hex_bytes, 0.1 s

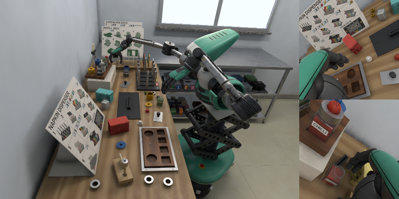R -236 655 1612, 1 100 0, -100 1 5, 59, tips 15 11 124, 23 86 126, 6 85 125, -10 40 66, -21 39 60. L 162 518 944, 0 100 0, 97 0 26, 96, tips 15 12 123, 21 -106 124, 4 -106 125, -13 -107 122, -28 -104 102. Base. Camera 751, 4 53 85, 100 -7 0

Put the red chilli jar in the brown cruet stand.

8068067FC8008008009B88007EF800800800800800800800800800800800800800800800800800800800000800800800800800800800800800800800800800800800800800800
